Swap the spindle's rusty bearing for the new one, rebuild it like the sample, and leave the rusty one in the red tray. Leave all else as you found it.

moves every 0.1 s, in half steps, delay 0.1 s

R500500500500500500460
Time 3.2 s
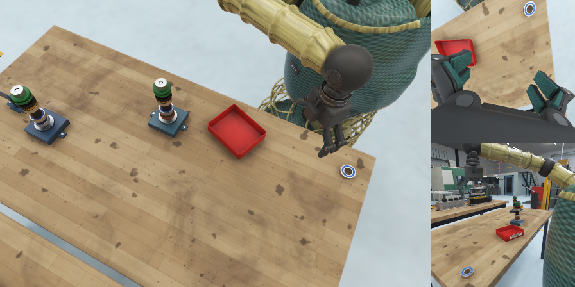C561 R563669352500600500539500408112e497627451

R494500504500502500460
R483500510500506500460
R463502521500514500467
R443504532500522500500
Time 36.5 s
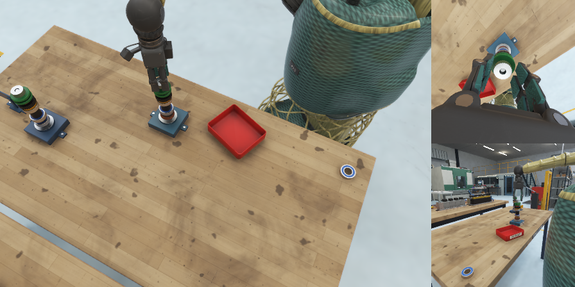C561 R462683407500600500501500600046e487609523

R501500498500606500500
R502498501500606500500
R502498501500608500500
R500500500500608500500
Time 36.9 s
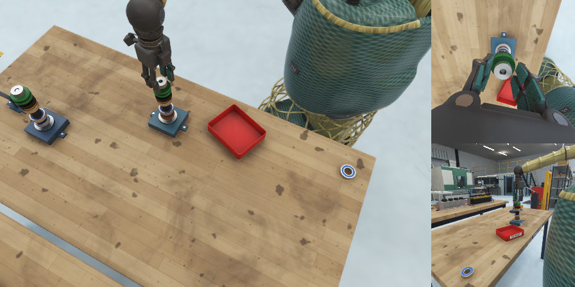C561 R462683407500600500573500568046e497599518

R500500500500604500500
R500498500502584501500
R500498500502556501460
R500500500499510502460
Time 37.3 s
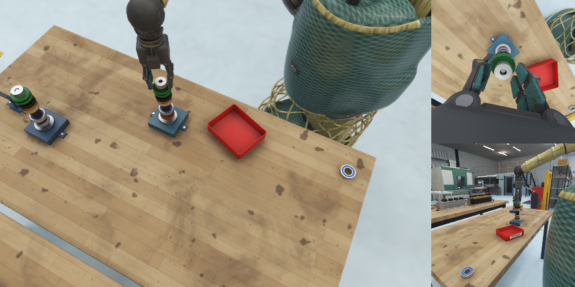C561 R462683407500600500600500500046e509590511

R500500500500464500460
R497500501500426500500
R500500500500402500500
R500500500500392500500
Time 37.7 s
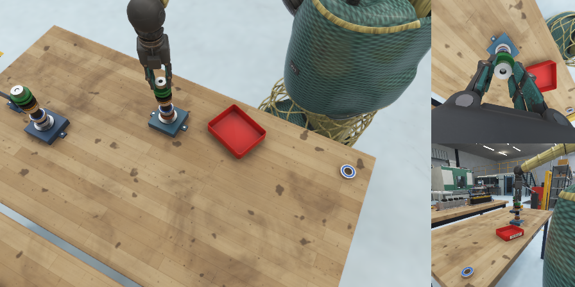C561 R462683407500600500598500519034e506592513

R500500500500392500500
R500498500500392500500
R500498500500390500500
R500498500498390499500
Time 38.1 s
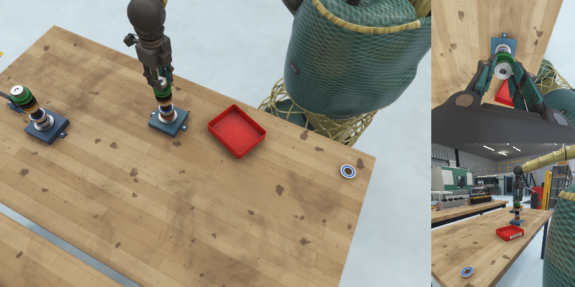C561 R462683407499600501555500584033e494602520

R500498500499392497500
R500498500501394498500
R500498500500394500500
R500498500500392500500
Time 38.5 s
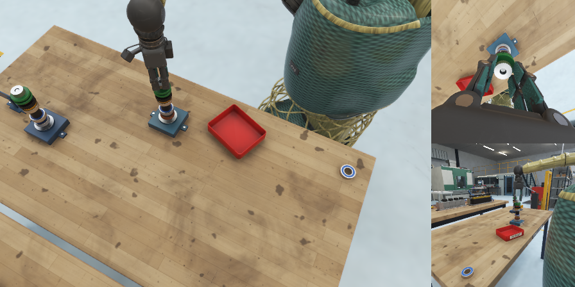C561 R462683407500600500476500597033e485612524

R500498500500392500500
R500496500500392500500
R500496500500392500500
R500496500500392500500
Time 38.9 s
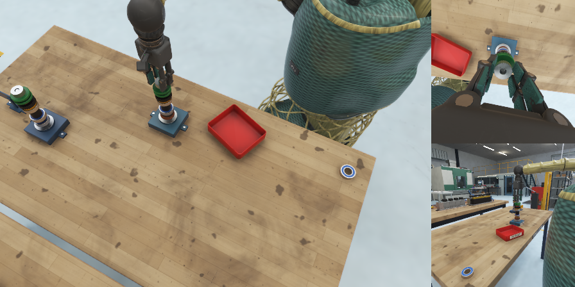C561 R462683407500600500413500549033e478622526

R500496500500392500500e471546502
R500496500500392500500
R500496500500392500500
R500496500500392500500
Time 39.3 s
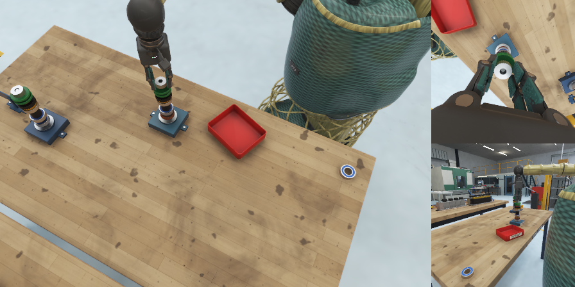C561 R462683407500600500405500470033e472631526

R500494500500392500500
R500494500500392500500
R500494500500392500500
R500494500500392500500e484536493
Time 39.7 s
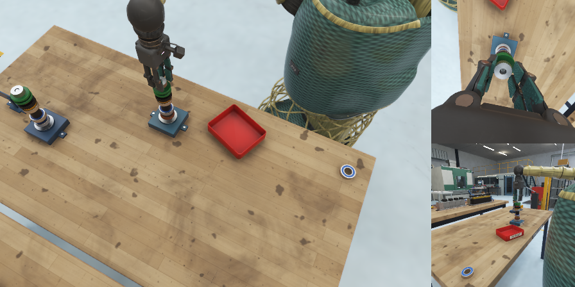C561 R462683407500600500456500410033e468639526

R500494500500394500500
R500494500500394500500
R500494500500396500500
R501492498500398500500
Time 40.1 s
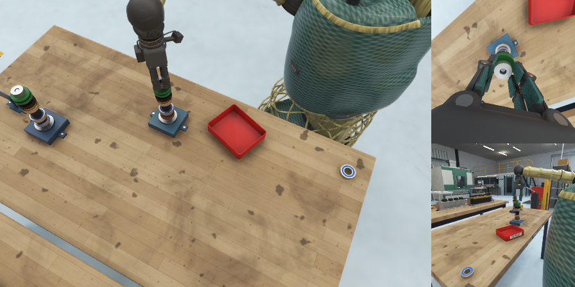C561 R462682407500600500535500406033e464647525

R501492498499400502500
R501492498499414502500e490528493
R501494498500434500500e492522494
R501502498501462498500
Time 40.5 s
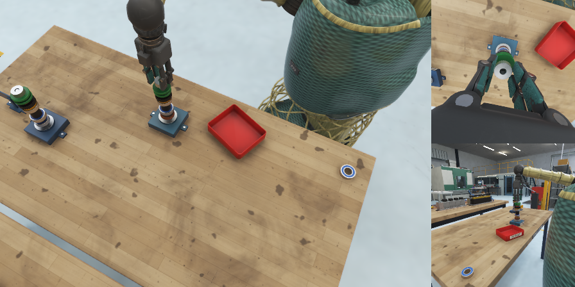C561 R462681407499600500588500452033e462652524

R503500499500486500500
hold
hold
hold
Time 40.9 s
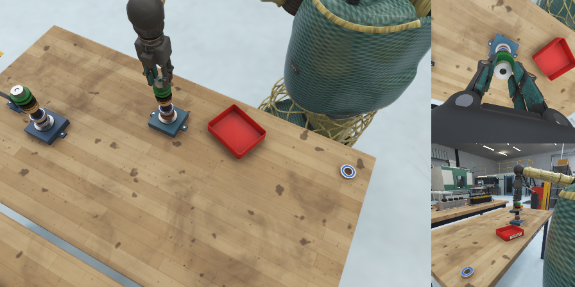C561 R462682407500600500595500468033e462654523

hold
R500488500500506500500
R498474499500514500500
R484462502500524500500
R464460502500530500500e515460500
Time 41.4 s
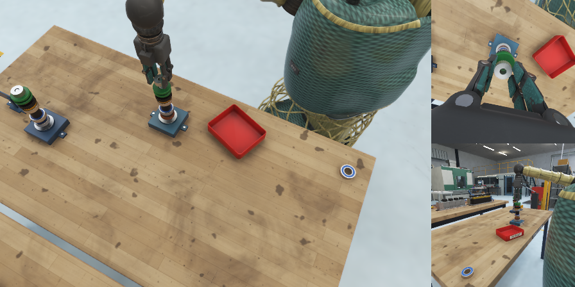C561 R462679407500600500593500464033e462652523

R443470506500534500500e519452506
R433486508500538500500e513470506
R428498510499538502500
R424504508499538502500
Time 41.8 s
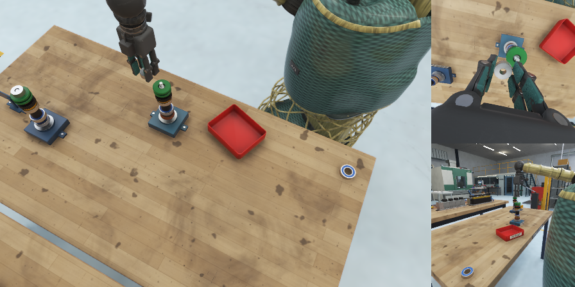C561 R451673408501600500581500441033e465645524

R426508509499538502500
R429512508502536501500
R431518507502536501500
R431524507499538502500
